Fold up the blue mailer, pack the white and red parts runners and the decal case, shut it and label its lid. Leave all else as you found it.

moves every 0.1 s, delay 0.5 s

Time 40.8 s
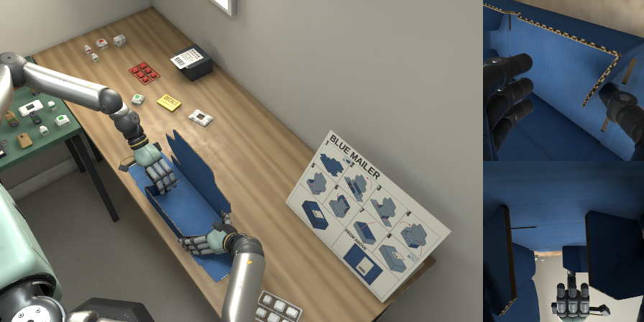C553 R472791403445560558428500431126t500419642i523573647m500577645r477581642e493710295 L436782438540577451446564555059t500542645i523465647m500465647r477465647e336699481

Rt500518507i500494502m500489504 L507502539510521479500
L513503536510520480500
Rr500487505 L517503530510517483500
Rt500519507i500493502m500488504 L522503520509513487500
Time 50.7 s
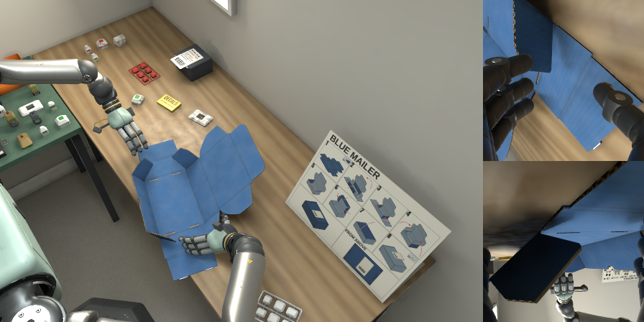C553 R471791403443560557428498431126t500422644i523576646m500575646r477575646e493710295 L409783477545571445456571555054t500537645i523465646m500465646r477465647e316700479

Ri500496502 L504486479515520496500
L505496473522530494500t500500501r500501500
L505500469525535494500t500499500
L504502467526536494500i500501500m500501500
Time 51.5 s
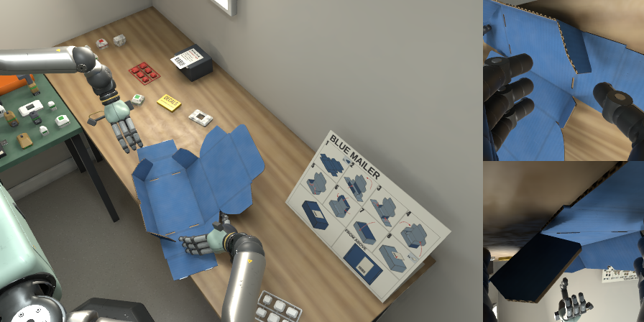C553 R471791404443560557428498431126t500422644i523576646m500575646r477575646e493710295 L410767468534580450480558579054t500537645i523465646m500465646r477465647e316691479

L502504467527536494500
L502504467526535494500i500501500m500501500r500501500
L503506470523532494500r500501500
L503509476519525495500t500498499i500501500m500501500r500502499e539492494
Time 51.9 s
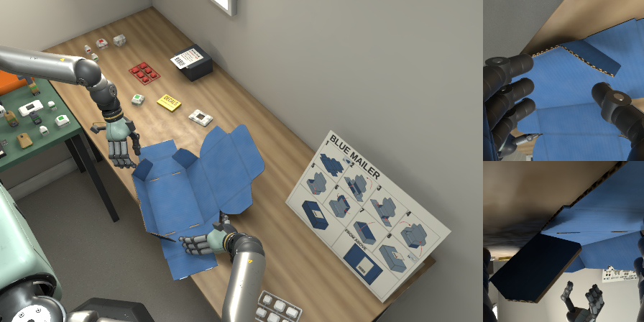C553 R471791403443560557428498431126t500422644i523575646m500575646r477575646e493710295 L412769454520593470534522592051t500535644i523466646m500466646r477466646e325684479

L506518483512515497500t500497499e536501496
L510526489505508498500t500490498i500504500m500504500r500505499e531512497
L511529496t500497500i500503500m500503500r500503500
L509526500500500500500t500497500i500502500m500502500r500502500
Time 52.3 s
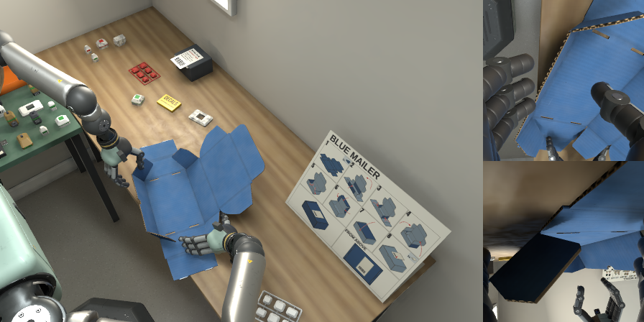C553 R471791403443560557428498431126t500422644i523575646m500575646r477575646e493710295 L413771441522598499578483560051t500535645i523466646m500466646r477466647e338677478

L506522502500500501500t500488497i500507499m500507499r500507499
R499506497t500499500i500498501m500502499r500502499 L505517501499500501500t500498500i500502500m500502500r500502500
R500500495t500497499i500500499m500504498r500504498 L503509501t500497501i500504501m500504501r500504501
R503493493t500499499i500499500m500502499r500502499 Lt500499502i500504501m500504501r500503501
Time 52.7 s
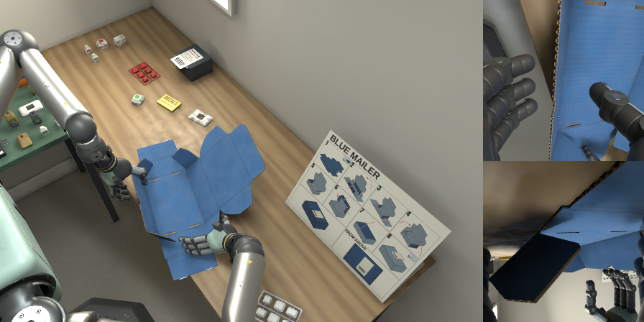C553 R471791403443560557428498431126t500422644i523575646m500575646r477575646e493710295 L416778433528595511589470533047t500532644i523467646m500467646r477469646e354678476

R507485490t500496498i500504498m500504498r500504498
R510479488t500501500i500501500m500499500r500499500 Lt500496501i500506500m500506500r500505500
R512477485t500498498i500505498m500502498r500502498 Lt500495500i500506500m500506500r500505500
R516476484t500501500i500502500m500500499r500499500 Lt500495500i500506500m500506500r500505500
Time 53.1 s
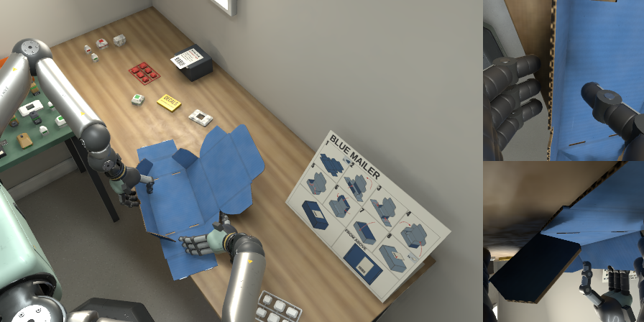C553 R471791403443560557428498431126t500422644i523576646m500575646r477575646e493710295 L419788434527596511590471533033t500524643i523472646m500472646r477474646e359684476

R521479481498498499500t500496498i500505498m500504498r500504498 Lt500494500i500506500m500506500r500505500
R527483479495495498500t500498499i500502499m500502499r500502499 Lt500495500i500506500m500506500r500505500
R533489477492491497500t500495497i500504497m500505497r500505497 Lt500495500i500506500m500506500r500505500
R538494476489489496500t500499500i500500499m500501500r500501500 Lt500495500i500506500m500506500r500505500
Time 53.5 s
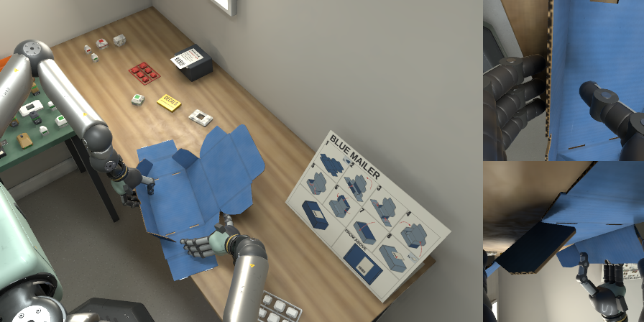C553 R474786399445560558428500431126t500420642i523577645m500578644r477578644e493707290 L420789434527596510590471533029t500523645i523476647m500476647r477477647e359685476

R540496476488488496500t500496498i500503498m500503498r500503498e502469545 Lt500495500i500506500m500506500r500505500
R537497478488488496500t500494496i500506496m500505496r500506496 Lt500495500i500506500m500506500r500505500
R523496487t500491493i500509493m500509493r500509493 Lt500495500i500506500m500506500r500505500
R507497496497497498500t500489491i500512492m500512492r500512492 Lt500495500i500506500m500506500r500505500
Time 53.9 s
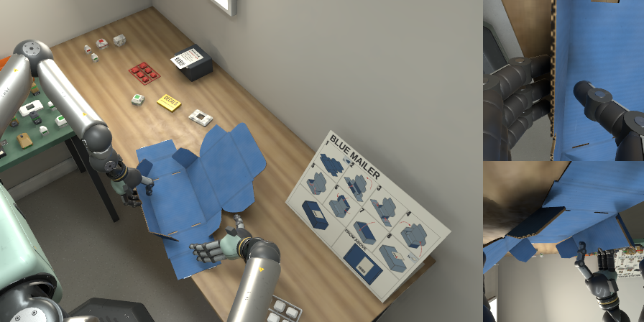C553 R483777391444563554430500429126t500418641i523580643m500580643r477580643e492701285 L420789434527596510590471533017t500518645i523483647m500483647r477483647e359685476

R499500498t500488490i500513492m500513492r500513492 Lt500495500r500505500
Rt500488489i500513492m500513492r500513492 Lt500496498i500503498m500503498r500502499
Rt500491492i500509494 Lt500484491i500510495m500509495r500507496
Lt500473483i500516492m500515492r500513493
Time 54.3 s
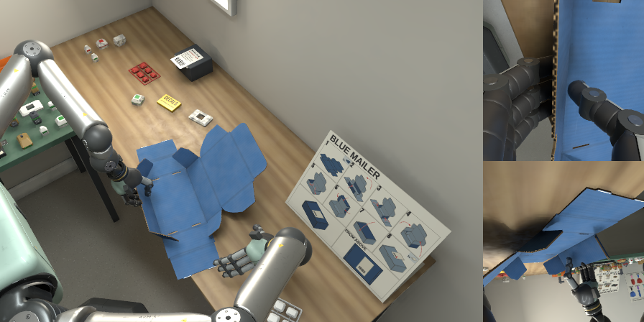C553 R500776380440573534442491419126t500415640i523583641m500583641r477583641e493689300 L420789434527596510590471533005t500513645i523489647m500490647r477488647e359685476

L499500500t500468478i500519490m500518490r500516492
L498500500t500470480m500518491
R499499499 L498500500
Lm500518491
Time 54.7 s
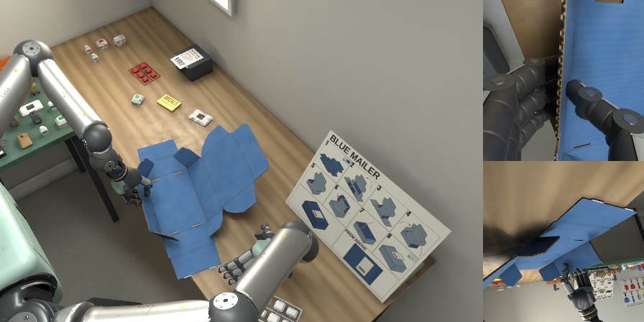C553 R502776379441574531444490418126t500403630i523598632m500598632r477598632e493687304 L419789434527596510590471533000t500510646i523493648m500493648r477493647e359685476

hold
hold
L499500496500495500500
L499500493500490500500
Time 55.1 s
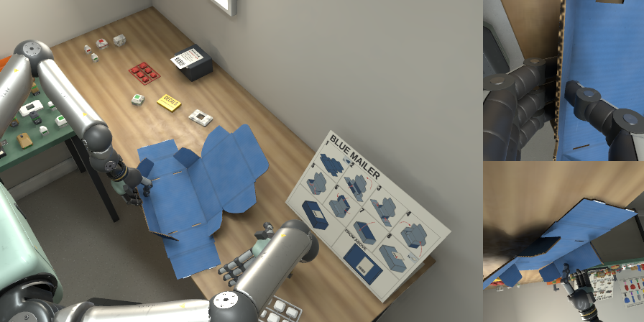C553 R502776379441574530444489418126t500398625i523602629m500602629r477602629e493687304 L419789434527596510590471533000t500508644i523494647m500494646r477494646e359685476

L500500491501488500500
L500499491501488500500
L500499491500489500500
L499500491500489500500e520496491
L498500490500488500500
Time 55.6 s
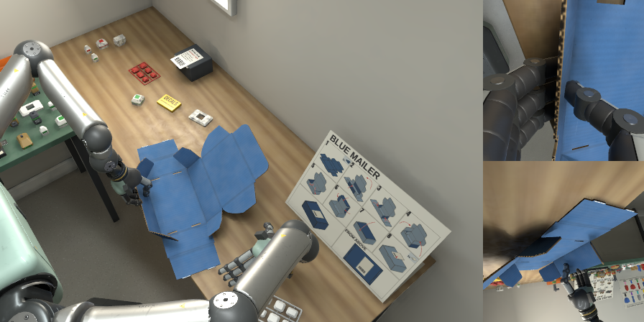C553 R502776379441575530444489418126t500398625i523602629m500602629r477602629e493687304 L419789433527596511589471536000t500508644i523494647m500494646r477494646e360685476

L498500489501488500500
L498500489501488500500
L498500489500488500500
L498499490500489500500
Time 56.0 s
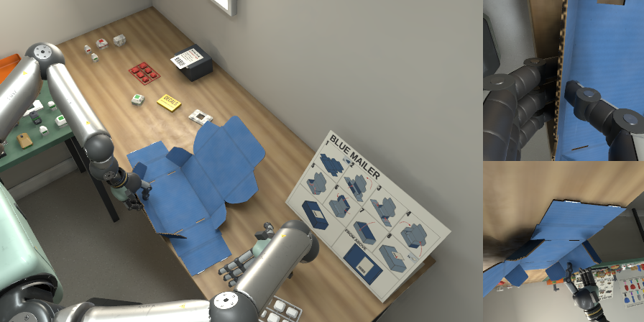C553 R502776379441574530444489418126t500398625i523602629m500602629r477602629e493687304 L420789430525596516581471550000t500508644i523494647m500494646r477494646e368685473

L498499491500491500500e518494486
L498500494500494501500e512493491
Le504497497
hold
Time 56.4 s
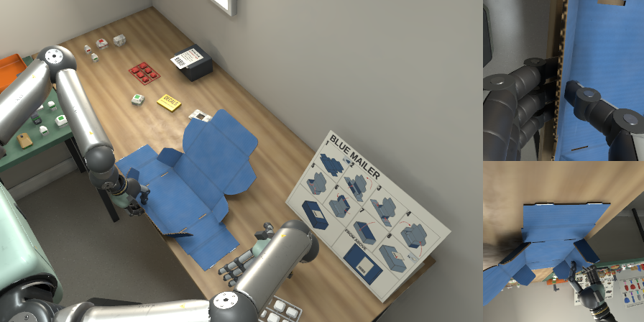C553 R502776379441574530444489418126t500398625i523602629m500602629r477602629e493687304 L419790425522595520571470564000t500508644i523494647m500494646r477494646e378684468

L499499501
hold
L499500499500499500500
L499501498500497500500t500477486i500514493m500514493r500511495
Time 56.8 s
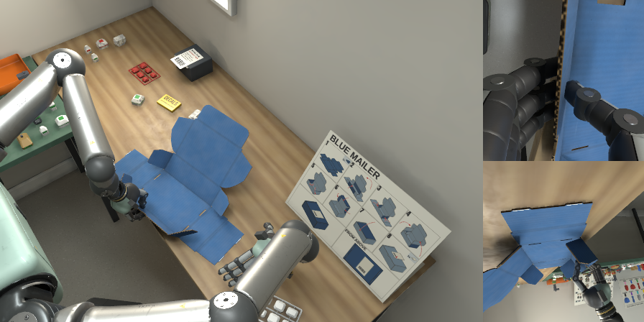C553 R502776379441574530444489418126t500398625i523602629m500602629r477602629e493687304 L419790422519596523562471573000t500508644i523494647m500494646r477494646e385682463

Lt500492496i500505498m500505498r500504498
Lt500501500i500499500m500499500r500501500
L498500500r500499500
Li500499500m500499500
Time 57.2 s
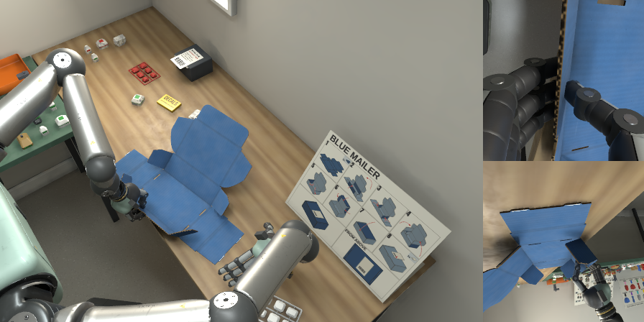C553 R502776379441574530444489418126t500398625i523602629m500602629r477602629e493687304 L419789422518596523562471573000t500508644i523494647m500494646r477494646e385681463

Lt500500499i500499500m500499500r500499500
Lt500502500i500497500m500497500r500497500
Lt500507500i500492500m500492500r500493500
Lt500513500i500489499m500489499r500489500
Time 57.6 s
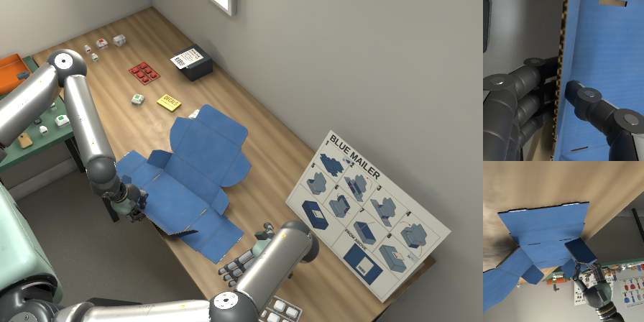C553 R502776379441574531444489418126t500398625i523602629m500602629r477602629e493687304 L419790421518596523560471574000t500509644i523493647m500493647r477493646e385682462

Lt500514501i500488500m500488500r500488501
Lt500512500i500489500m500489500r500489500
Lr500493500
hold
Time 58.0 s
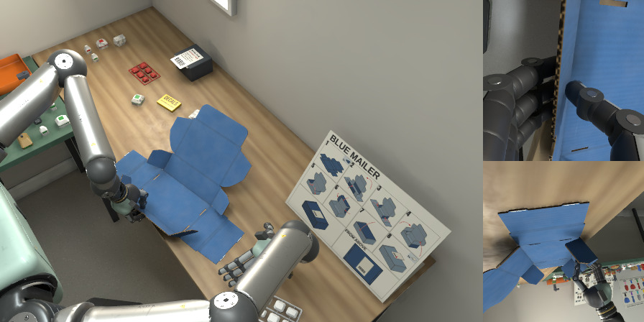C553 R502776379441574531444489418126t500398625i523602629m500602629r477602629e493687304 L419790421518596523560471574002t500511644i523491647m500491647r477491646e386682462

hold
L498497499t500502500i500498500m500498500r500498500
L495485495t500504500i500496500m500496500r500496500e501478493
L493472492t500502500i500498500m500498500r500498500e500463488
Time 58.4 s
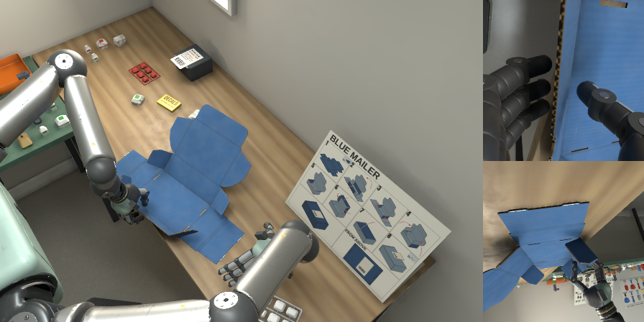C553 R502776379441574530444489418126t500398625i523602629m500602629r477602629e493687304 L419790421518596523560471574026t500523645i523479647m500479647r477479647e386682462

L493466490500499500500t500505500i500495500m500495500r500495500
L495469493499495500500t500502500i500498500m500498500r500498500
L504477500497488500500t500505500i500495500m500495500r500495500
L514486507495481500500t500502500i500498500m500499500r500499500
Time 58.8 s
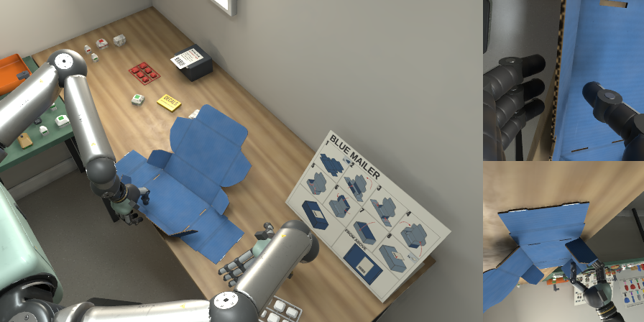C553 R502776379441574530444489418126t500398625i523602629m500602629r477602629e493687304 L418790421518596523560471574034t500527645i523475647m500475647r477475646e386682462

L525492515492472500500t500505500i500495500m500496500r500496500e491501506
L533496521491464500500t500502500i500499500m500499500r500498500e494496503
L537498524490461500500t500505500i500496500m500495500r500495500e499499500
L537498523490461499500t500502500i500499500m500498500r500498500e502508503
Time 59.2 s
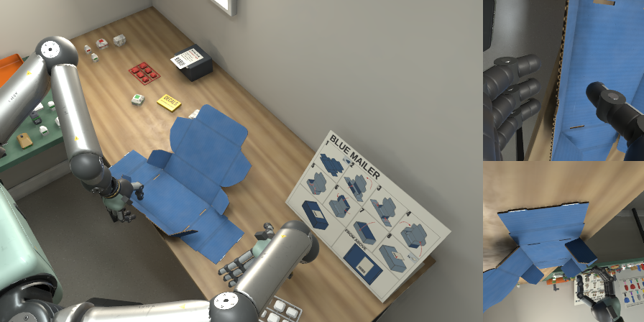C553 R502776379441574531444489418126t500398625i523602629m500602629r477602629e493687304 L416777418517596523558471576042t500531645i523471647m500471647r477471646e384668458

L537498524490460499500t500505500i500495500m500495500r500495500e503515505
L536498524490460499500t500501500i500498500m500499500r500499500e506516503
L532499521490464499500t500505500i500495500m500496500r500496500
L527498518492470499500t500507500i500493500m500493500r500493500
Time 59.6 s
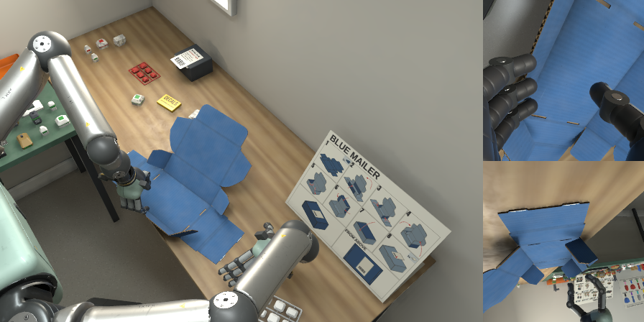C553 R502776379441574530444489418126t500398625i523602629m500602629r477602629e493687304 L427773424508598518522481596048t500534645i523467647m500468647r477468646e381666459

L515499511496482500500t500510500i500490500m500490500r500490500
Lt500512500i500489500m500488500r500488500
Lt500511500i500490500m500490500r500490500
hold
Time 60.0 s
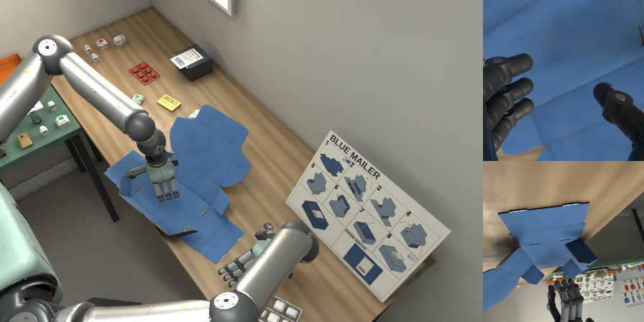C553 R502776379441574531444489418126t500398625i523602629m500602629r477602629e493687304 L443773433501600506463495593055t500537645i523464647m500464647r477464646e382670460

hold
hold
B499498505
B498491519
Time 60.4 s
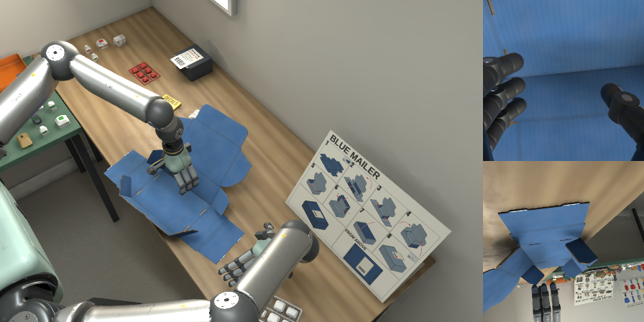C553 R502776379441574530444489418126t500398625i523602629m500602629r477602629e493687304 L451772438500600498438502578071t500545645i523456647m500456647r477456647e384674461

B497483536
B495476550
B494474556
B495476552
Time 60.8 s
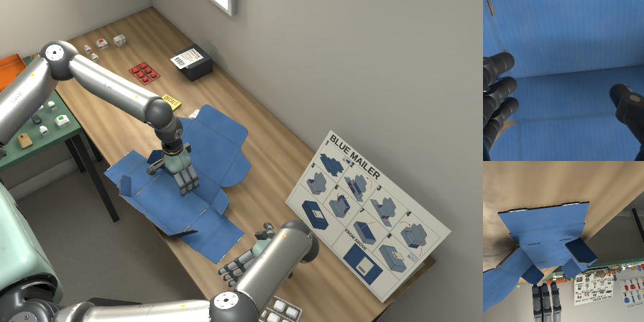C553 R502776379441574531444489418126t500398625i523602629m500602629r477602629e493687304 L451772438501600498438502578085t500552645i523449647m500450647r477449647e384674461

B496481541
B498489524
hold
hold
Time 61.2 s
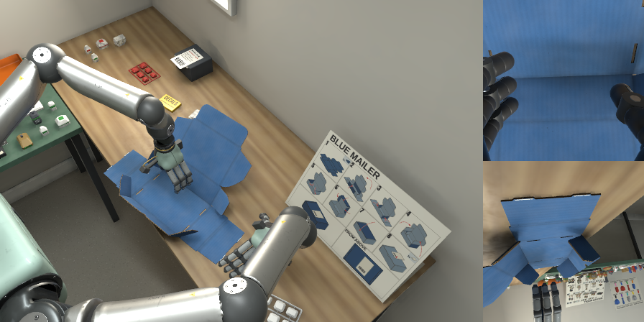C553 R500776387438575524453489413126t500398625i523602629m500602629r477602629e499687311 L443772441501600498431502572085t500553645i523449647m500449647r477449647e375674457

hold
hold
hold
hold
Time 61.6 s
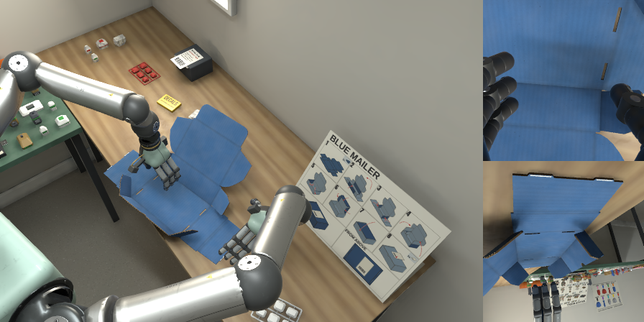C553 R497776397435574517464489407126t500398625i523602629m500602629r477602629e505687322 L434772443501600499422502563085t500553645i523449647m500449647r477449647e364674451

hold
hold
hold
R497506500 L500516501
